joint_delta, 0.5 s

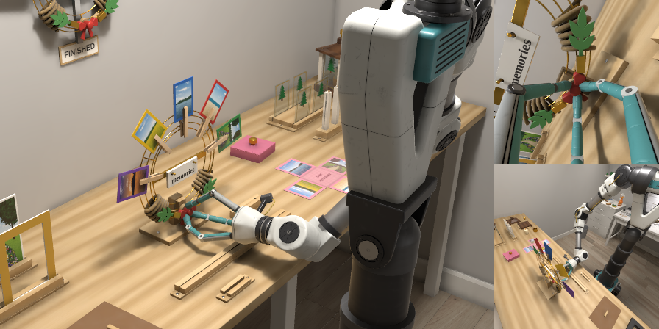R joints 13 41 -73 76 -78 -57 -38, 561 -227 53, 99 -3 -16, -15 7 -99, 12, tips 0 -15 198, 9 6 198, -10 7 198. Torso joints 496. Base. Camera -356 941 938, 49 -75 -46, -83 -56 2

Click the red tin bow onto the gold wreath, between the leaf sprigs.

R495502501506499496498503t500498500i501501501m499501501 B500500500
